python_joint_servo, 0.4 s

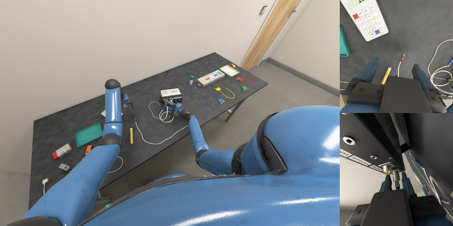R joints 12 10 71 96 -49 9, 658 -168 80, 80 60 -2, -22 27 -94, 30. L joints -8 42 69 0 -110 16, 653 133 124, 0 0 -100, 14 -99 0, 94. Torso joints 656. Camera 99 -22 771, 55 -17 -82, -30 -95 0
right.servo_j([0.211, 0.174, 1.245, 1.684, -0.856, 0.164])
right.gripper.move(0.030)
left.servo_j([-0.143, 0.726, 1.197, -0.001, -1.925, 0.281])
left.gripper.move(0.094)
torso.move(0.656)

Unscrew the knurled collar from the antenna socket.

right.servo_j([0.212, 0.173, 1.246, 1.681, -0.856, 0.164])
right.gripper.move(0.000)
